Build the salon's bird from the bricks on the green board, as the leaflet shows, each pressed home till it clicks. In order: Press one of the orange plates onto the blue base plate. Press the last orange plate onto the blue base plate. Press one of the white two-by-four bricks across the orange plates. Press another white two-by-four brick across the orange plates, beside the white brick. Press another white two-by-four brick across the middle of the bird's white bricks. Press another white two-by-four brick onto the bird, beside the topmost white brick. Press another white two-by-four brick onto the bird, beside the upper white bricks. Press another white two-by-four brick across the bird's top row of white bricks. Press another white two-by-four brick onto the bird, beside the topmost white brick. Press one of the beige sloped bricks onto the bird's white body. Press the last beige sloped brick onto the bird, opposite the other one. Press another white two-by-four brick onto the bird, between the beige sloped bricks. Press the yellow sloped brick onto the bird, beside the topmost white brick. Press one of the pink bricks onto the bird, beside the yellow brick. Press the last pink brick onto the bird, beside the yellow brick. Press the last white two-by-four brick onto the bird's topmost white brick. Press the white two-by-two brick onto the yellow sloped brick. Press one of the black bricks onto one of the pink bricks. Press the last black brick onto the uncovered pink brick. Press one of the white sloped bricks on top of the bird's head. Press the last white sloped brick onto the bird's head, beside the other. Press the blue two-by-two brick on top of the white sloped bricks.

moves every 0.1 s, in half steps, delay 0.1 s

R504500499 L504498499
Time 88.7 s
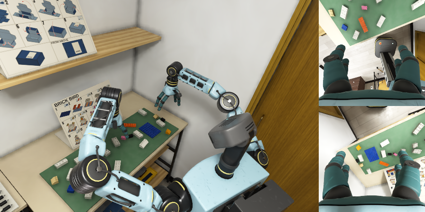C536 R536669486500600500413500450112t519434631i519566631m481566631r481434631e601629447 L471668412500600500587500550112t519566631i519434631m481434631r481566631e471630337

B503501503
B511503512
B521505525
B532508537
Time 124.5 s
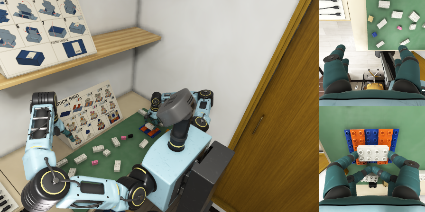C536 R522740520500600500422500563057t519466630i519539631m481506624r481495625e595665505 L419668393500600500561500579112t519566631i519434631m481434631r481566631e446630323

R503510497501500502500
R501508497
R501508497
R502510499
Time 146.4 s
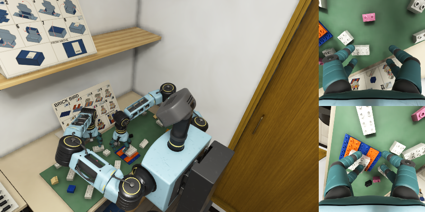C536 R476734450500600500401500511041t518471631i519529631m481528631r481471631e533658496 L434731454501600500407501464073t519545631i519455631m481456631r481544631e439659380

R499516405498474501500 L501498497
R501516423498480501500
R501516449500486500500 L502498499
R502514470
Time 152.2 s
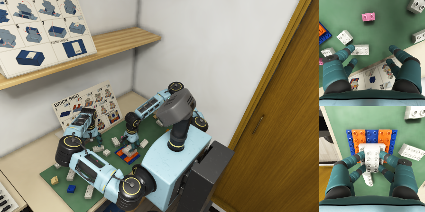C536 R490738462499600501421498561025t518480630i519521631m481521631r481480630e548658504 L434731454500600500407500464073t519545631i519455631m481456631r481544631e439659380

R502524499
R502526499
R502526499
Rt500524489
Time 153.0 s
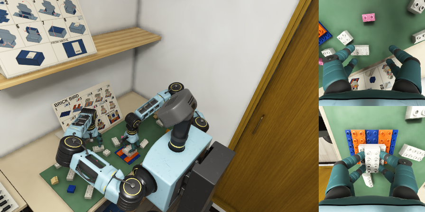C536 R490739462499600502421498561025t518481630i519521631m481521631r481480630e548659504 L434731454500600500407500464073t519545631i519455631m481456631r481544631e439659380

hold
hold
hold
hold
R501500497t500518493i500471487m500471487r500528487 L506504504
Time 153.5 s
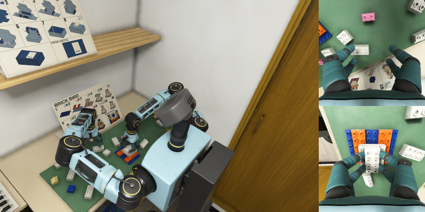C536 R490739462499600501421498561025t518481630i519521631m481521631r481480630e548659504 L434731454500600500407500464073t519545631i519455631m481456631r481544631e439659380

Rt500506498i500490497m500489497r500510497 L511510513
R502498499t500499500i500501500m500501500r500499500 L521520529500498500500
R502496499t500497500i500503500m500503500r500497500 L527526541
R502488499t500496500i500504500m500504500r500496500 L528530545500496500500
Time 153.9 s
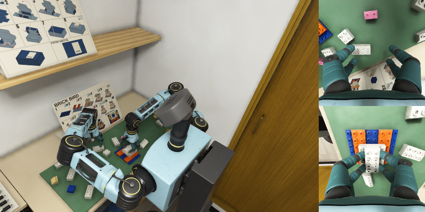C536 R490739462499600501421498561029t518479630i519524631m481523631r481478630e548658504 L436733458500600500407500463073t519545631i519455631m481456631r481544631e441661384

R501478497 L528528543
R500466500t500498500 L521520531
R500460500500502500500t500494501i500505500m500506500r500493500 L515512520
R500464506500510500500t500482501i500517500m500517500r500482501 L509506507
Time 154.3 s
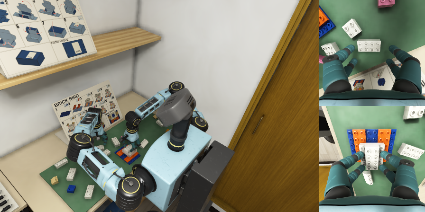C536 R490734462499600501421498561036t518475630i519527631m481526631r481475630e550657504 L440738465500600499408500462073t519545631i519455631m481456631r481544631e446665391

R501474515500518500500t500482501i500517500m500517500r500482501
R500482525500530500500 L502500499
R500486532500538500500
R500488538500544500500
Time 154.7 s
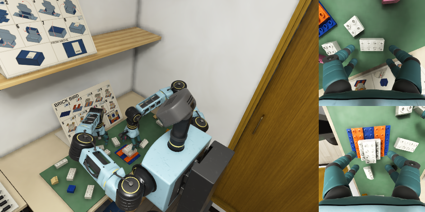C536 R490730465499600501429498571070t518457631i519543631m481543631r481458632e553655505 L441739466500600499408500462073t519545631i519455631m481456631r481544631e446666391

R501490540499546498500e516494503
R501492540499546498500
R501494540502546499500
R499496540502548499500
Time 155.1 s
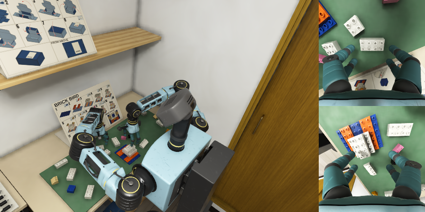C536 R490728473500600501452499588072t518456631i519544631m481544631r481456631e556655506 L441739466500600500408500462073t519545631i519455631m481456631r481544631e446666391

R501496540502548499500
R499498540500548500500
R501498540500546500500
R501498540500546500500
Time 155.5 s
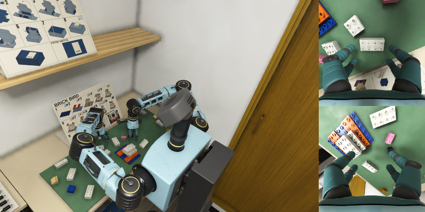C536 R489728480500600501479499598072t518456631i519544631m481544631r481456631e559655507 L441739466500600500408500462073t519545631i519455631m481456631r481544631e446666391

R501498540500546500500
R499498540502546499500
R499498540502546499500e509496501
R500498542503548501500e506496500
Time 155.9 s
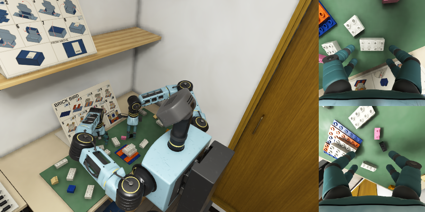C536 R489728488501600501507499600072t518456631i519544631m481544631r481456631e561656507 L441739466500600499408500462073t519545631i519455631m481456631r481544631e446666391

R501498540501548502500 Le504498505
R501500540500548500500
R501500540500546500500
R499500540502546499500
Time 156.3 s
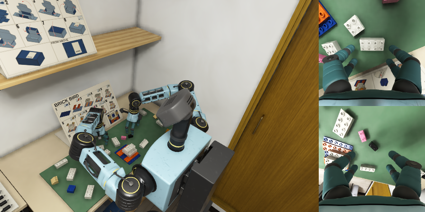C536 R489728495501600500536500593072t518456631i519544631m481544631r481456631e563656507 L441739466500600500408500462073t519545631i519455631m481456631r481544631e447665392

R499500540502546499500
R501500540502546499500
R501500540501548502500
R501500540501548502500
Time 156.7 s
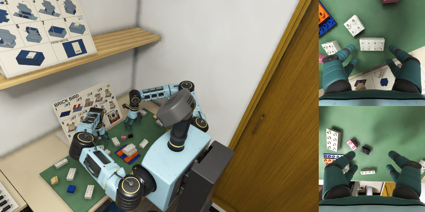C536 R489728503501600500561499579072t518456631i519544631m481544631r481456631e564656507 L441739466500600500408500462073t519545631i519455631m481456631r481544631e447665392

R499500540501548502500
R500500538500546500500
R500500538502546499500e491496499
R501500540502546499500
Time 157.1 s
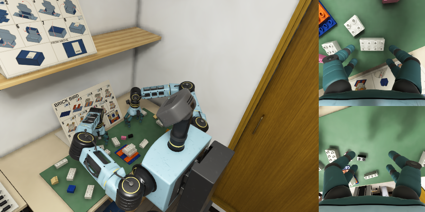C536 R489729510501600500581500558072t518456631i519544631m481544631r481456631e564657508 L441739466500600499408500462073t519545631i519455631m481456631r481544631e446665392

R499500540502546499500
R499502540500546500500
R499502540500548500500
R501502540501548502500
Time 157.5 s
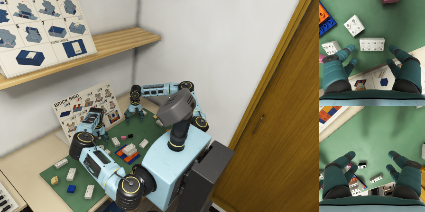C536 R489729518501600499594499533072t518456631i519544631m481544631r481456631e563657507 L441739466500600500408500462073t519545631i519455631m481456631r481544631e447665392

R501500540503546501500
R501500540503546501500
R501500540502546499500
R500502538500548500500
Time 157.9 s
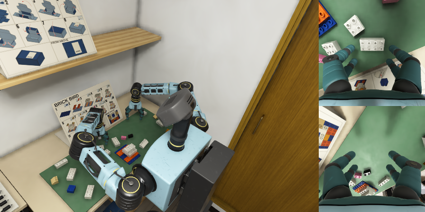C536 R489729526500600500600500505072t518456631i519544631m481544631r481456631e562658507 L441739466500600500408500462073t519545631i519455631m481456631r481544631e447665392

R499502539500546500500
R499502539502546499500
R501502540502546499500
R501502540502548499500
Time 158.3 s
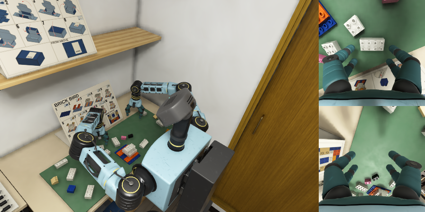C536 R489730533500600499597499476072t518456631i519544631m481544631r481456631e559659507 L441739466500600499408500462073t519545631i519455631m481456631r481544631e446665392

R501502540503546501500
R500500536503544501500
R500500532503540501500
R500500525500532500500
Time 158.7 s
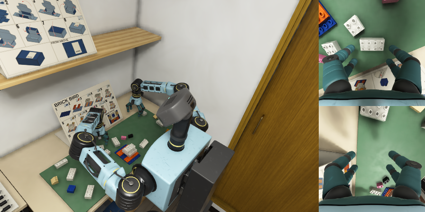C536 R489731540500600500587500450072t518456631i519544631m481544631r481456631e556660507 L441739466500600499408500462073t519545631i519455631m481456631r481544631e446665392

R501500521500526500500
R501500515500518500500
R501500508502512499500
hold
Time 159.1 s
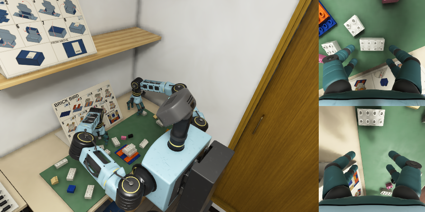C536 R489731544500600499578499438072t518456631i519544631m481544631r481456631e554661506 L441739466500600499408500462073t519545631i519455631m481456631r481544631e446665392

hold
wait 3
R501496496
hold
hold
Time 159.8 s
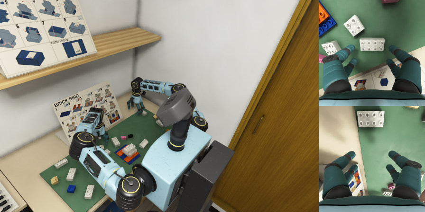C536 R489731545501600500577500436072t518456631i519544631m481544631r481456631e554661506 L441739466500600499408500462073t519545631i519455631m481456631r481544631e446665392

R501498496
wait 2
L499508496502498499500
L499518496
L499530496
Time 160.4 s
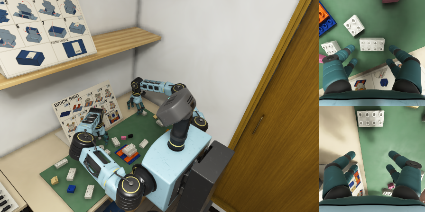C536 R489731545500600500577500436072t518456631i519544631m481544631r481456631e554661506 L441740466500600500408500461073t519545631i519455631m481456631r481544631e446666391

L499534498
L501532497
L501524497t500493500i500506500m500505500r500494500
L501514497t500487500i500512500m500511500r500488500
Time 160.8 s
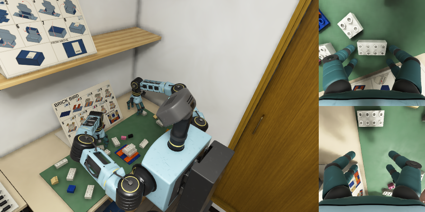C536 R489731545500600500577500436072t518456631i519544631m481544631r481456631e554661506 L441746466500600500408500461071t519543631i519456631m481457631r481543631e447669392

Lt500488500i500512500m500512500r500488500
L501502496t500492500i500507500m500512500r500488500
Lt500501500i500499500m500512500r500489500
Lt500490498i500516498m500513497r500487497
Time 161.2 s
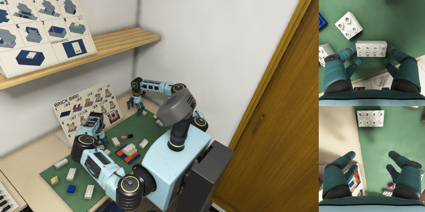C536 R489731545500600500577500436072t518456631i519544631m481544631r481456631e554661506 L441747466500600500408500461060t519537631i519460631m481471631r481529631e447669392

Lt500479495i500532492m500525491r500475491
Lt500471491i500544485m500532484r500467484
Lt500472492m500524488r500475488
L501492497m500511495r500489495
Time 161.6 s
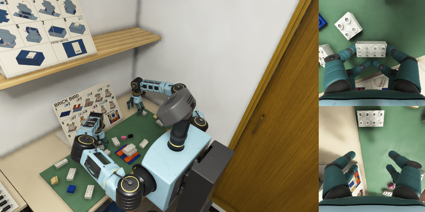C536 R489731545501600500577500436072t518456631i519544631m481544631r481456631e554661506 L441747466500600500408500461057t519535630i519462631m481494623r481505623e447669392

L501482497t500473493m500508497r500492496
L503470497r500492496
L509462497500496500500
L527458499500490500500
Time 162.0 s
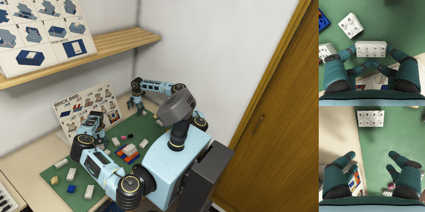C536 R489731545501600500577500436072t518456631i519544631m481544631r481456631e554661506 L441743466500600500408500461057t519534630i519462631m481494624r481505624e446667392

L549460502500482500500e506470506
L578464505500472500500e512466511
L597466506500466500500
L608470507500460500500
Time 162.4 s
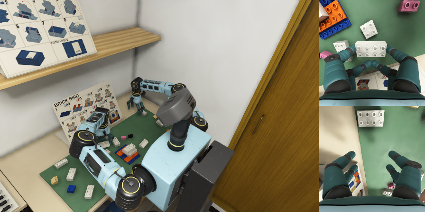C536 R489731545501600500577500436072t518456631i519544631m481544631r481456631e554661506 L453736467500600500415500447057t519534630i519462631m481494624r481505624e448661393

L608474507499460498500
L601480505499462498500
L589484505499468498500
L573490504500474500500
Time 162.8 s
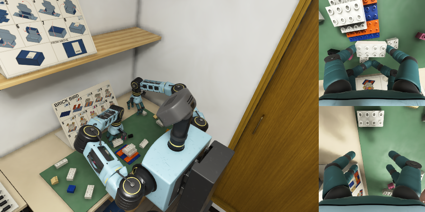C536 R489731545501600500577500436072t518456631i519544631m481544631r481456631e554661506 L471732469500600500429500429057t519534630i519462631m481494624r481505624e452658397

L558492503500478500500e524492519
L542494500500484500500e517494513
L527496499e515494512
L514498497501496497500
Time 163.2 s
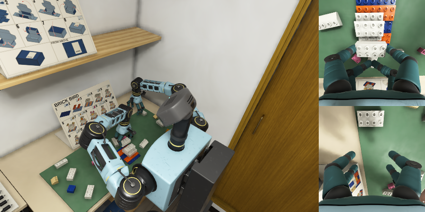C536 R489731545500600500577500436072t518456631i519544631m481544631r481456631e554661506 L479732470499600500437499422057t519534630i519462631m481494624r481505624e455657399

hold
hold
L499498498500500500500
hold
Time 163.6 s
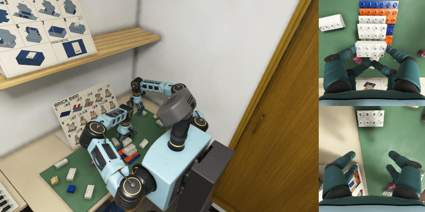C536 R489731545501600500577500436072t518456631i519544631m481544631r481456631e554661506 L480731470500600500438500422057t519534630i519462631m481494624r481505624e455656399

hold
L500502494
L497506492503500501500
L497514492
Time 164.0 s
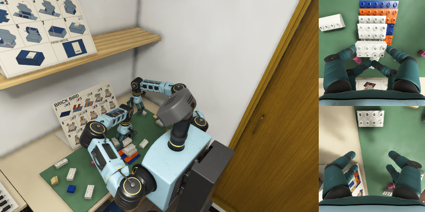C536 R489731545500600500577500436072t518456631i519544631m481544631r481456631e554661506 L480732469500600500438500422056t519534630i519462631m481494624r481505624e455656399

L498520494
L502522495
L505518496
L505514496
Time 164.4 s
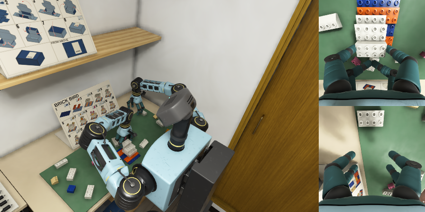C536 R489731545500600500577500436072t518456631i519544631m481544631r481456631e554661506 L480736469500600501438501422056t519534630i519462631m481494624r481505624e455658399

L502510495
L501508496
L501508496
L501510497
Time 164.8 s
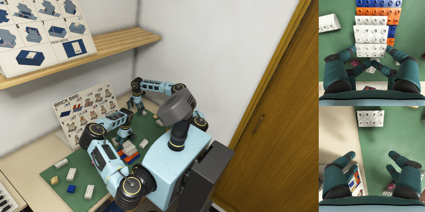C536 R489731545500600500577500436072t518456631i519544631m481544631r481456631e554661506 L480737469500600501438501422056t519534630i519462631m481494624r481505624e455659399

L501512497
L501512497
L501514497
L501514497
